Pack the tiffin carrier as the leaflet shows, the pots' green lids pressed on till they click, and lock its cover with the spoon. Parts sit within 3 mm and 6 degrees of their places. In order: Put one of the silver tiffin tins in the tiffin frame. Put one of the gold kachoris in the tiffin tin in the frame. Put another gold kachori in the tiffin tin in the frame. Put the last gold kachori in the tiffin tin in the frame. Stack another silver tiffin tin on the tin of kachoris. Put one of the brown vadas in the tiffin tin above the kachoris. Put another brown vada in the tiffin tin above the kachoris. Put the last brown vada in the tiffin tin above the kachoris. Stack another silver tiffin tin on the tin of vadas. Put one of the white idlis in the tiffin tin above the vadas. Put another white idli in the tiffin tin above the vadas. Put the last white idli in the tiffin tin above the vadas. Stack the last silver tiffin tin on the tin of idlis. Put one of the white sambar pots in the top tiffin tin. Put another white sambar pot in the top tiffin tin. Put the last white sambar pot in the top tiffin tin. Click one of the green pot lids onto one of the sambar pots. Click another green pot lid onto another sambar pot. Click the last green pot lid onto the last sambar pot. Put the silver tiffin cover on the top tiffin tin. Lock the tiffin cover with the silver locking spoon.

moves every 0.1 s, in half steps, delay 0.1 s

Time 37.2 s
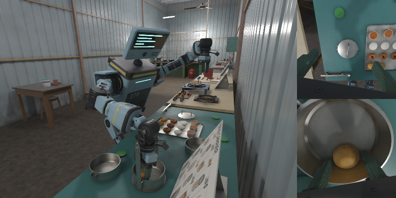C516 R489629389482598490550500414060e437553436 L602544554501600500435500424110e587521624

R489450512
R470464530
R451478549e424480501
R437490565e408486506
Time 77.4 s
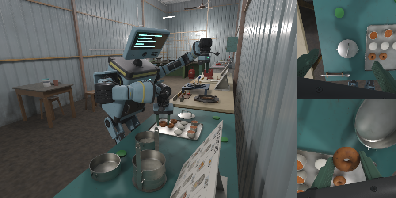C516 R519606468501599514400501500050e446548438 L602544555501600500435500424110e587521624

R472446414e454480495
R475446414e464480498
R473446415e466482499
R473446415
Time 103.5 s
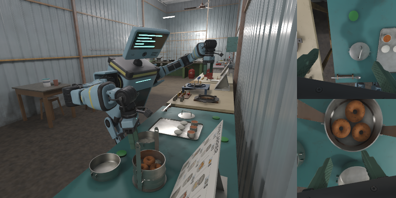C516 R480598404510599499492500400060e409550438 L616546570500600500435500424110e587525634

R434498568501450506500
R451500573499450504500
R467500578499450504500
R484498585501450506500
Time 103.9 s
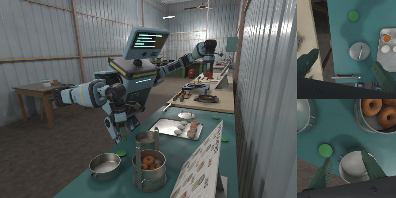C516 R467597419507600501530499404060e393551444 L616546570500600500435500424110e587525634

R499498592499450504500
R514502595499450504500
R522506594499450504500e518492489
R527520585500450503500e525492486
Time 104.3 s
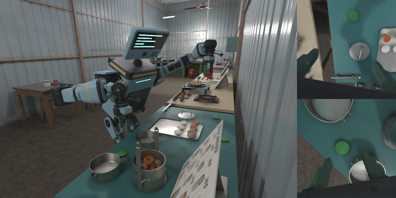C516 R468597439503600502563500422060e390552446 L616546570500600500435500424110e587525634

R522538574499450502500
R517564558498452503500
R513578542499456502500
R508570523500468500500
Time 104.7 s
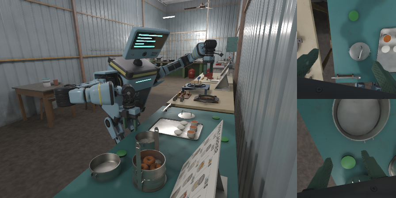C516 R473608453500600501587500451060e396552443 L616546570500600500435500424110e587525634

R503550510498480499500
R500526503
R499508502500498500500
hold
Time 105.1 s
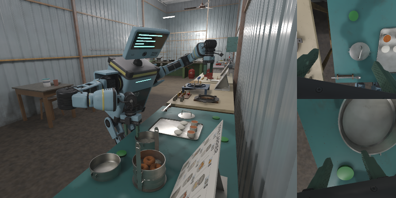C516 R473617456500600500593500463060e398555442 L616546570500600500435500424110e587525634

hold
R508500519500500500469
R516502539
R519510552
R519518552
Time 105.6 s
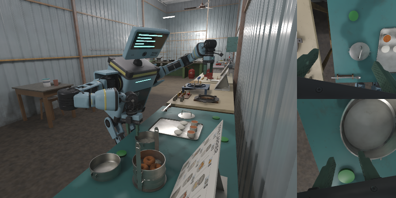C516 R475617460500600500593500463040e401555441 L616546570500600500435500424110e587525634

R512534537e534508491
R507544518
R502544504
R500538500
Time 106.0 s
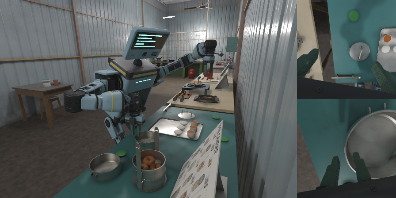C516 R478624468500600500593500463029e408557439 L616546570500600500435500424110e587525634

R500522500
hold
hold
hold
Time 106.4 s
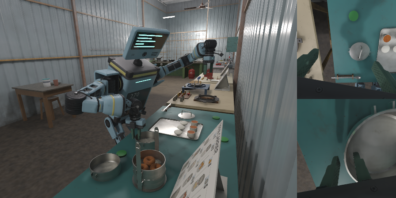C516 R478629468500600500593500463029e408559439 L616546570500600500435500424110e587525634

R500500500500500500471
hold
hold
hold
hold
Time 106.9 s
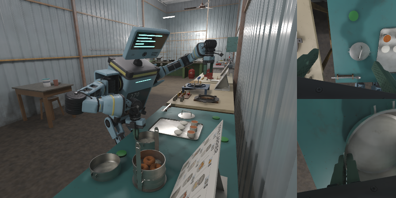C516 R478629468500600500593500463004e408559439 L616546570500600500435500424110e587525634

hold
R500492497
R500476497
R510456487500494500500
R523444470498482499500
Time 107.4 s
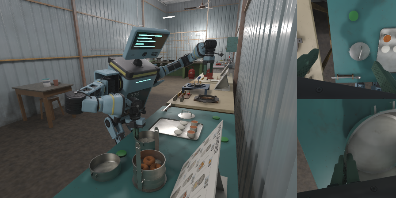C516 R478627468500600500593500463004e408559439 L616546570500600500435500424110e587525634

R534438451498474499500
R543436439500468500500
R546438435500464500500e532472494
R547438433498462499500
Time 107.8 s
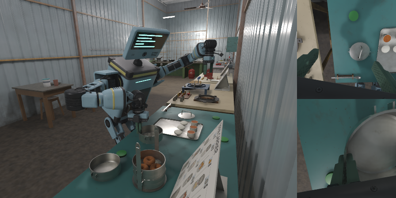C516 R485614458499600501598501480004e411554438 L616546570500600500435500424110e587525634

R549438431498464499500
R547440430498464499500
R547440430498462499500
R547440433498462499500
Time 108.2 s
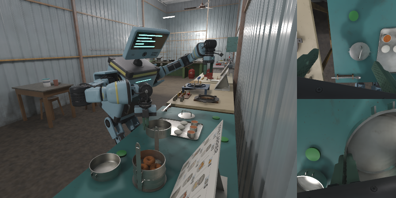C516 R495601443499600500600501508004e419549437 L616546570500600500435500424110e587525634

R549440431498464499500e553472499
R549438431498464499500e553468502
R549438431500462497500
R546442432498462499500
